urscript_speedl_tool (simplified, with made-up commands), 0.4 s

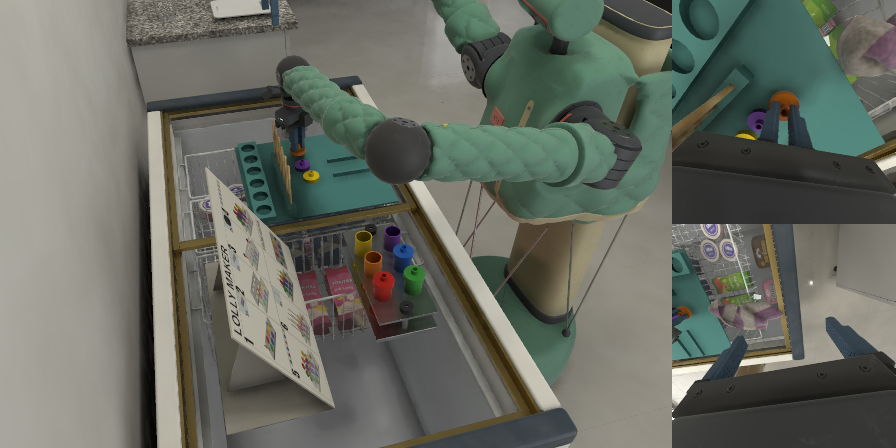R -189 633 1606, 0 100 0, -32 0 95, 110. L -103 861 1272, 0 100 0, 64 0 77, 13. Base. Camera 906, 0 67 74, 100 0 0

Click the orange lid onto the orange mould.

right: speedl(in_tool([-0.002, 0.001, -0.001, 0.00, 0.00, 0.00]), a=5)
right: rq_move(0)
left: speedl(in_tool([-0.087, -0.053, -0.149, -0.01, -0.01, -0.01]), a=5)
left: rq_move(254)
set_base([0.000, 0.000, 0.000])
